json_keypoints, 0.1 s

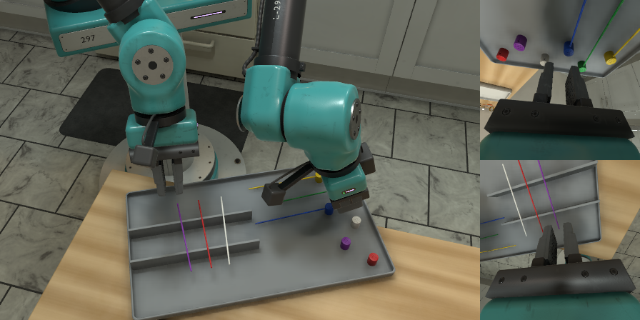R 697 -103 86, 37 -8 -93, -21 -98 -1, 14. L 786 146 54, 4 31 -95, -99 15 1, 22. Camera 1148 -159 659, -61 22 -76, 34 94 0
{"right": {"points": [652.5, -93.7, 197.5, 700.5, -86.2, 86.4, 693.2, -119.5, 86.2]}, "left": {"points": [781.3, 109.4, 167.6, 765.7, 149.6, 53.7, 807.2, 143.1, 53.5]}}

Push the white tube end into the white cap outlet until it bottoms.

{"right": {"points": [667.8, -66.7, 189.2, 715.8, -59.2, 78.1, 708.5, -92.5, 78.0]}, "left": {"points": [799.6, 129.6, 171.7, 786.9, 166.9, 56.4, 827.6, 156.8, 56.3]}}
